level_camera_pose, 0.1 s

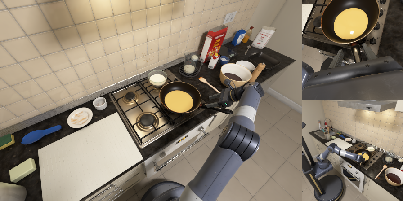R 350 640 508, -59 75 31, 47 1 88, 62. Base. Camera 792, -1 78 63, 100 1 0
R587660377441575531547501588062 B500500500

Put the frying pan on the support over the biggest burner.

R587662378
